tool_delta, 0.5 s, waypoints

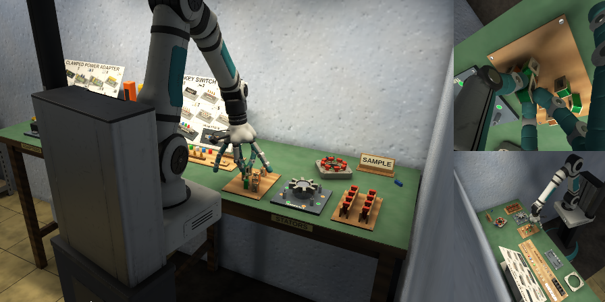R 58 556 1143, 14 99 -10, 37 4 93, 14, tips 0 -16 146, 90 -29 145, 6 10 144, -11 14 147, -96 -31 142. Base. Camera 644, 0 40 92, 100 0 0

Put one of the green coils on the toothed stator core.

R415479510485491417486t500511493i498501501m496497497r508486491l500500500 B500500500
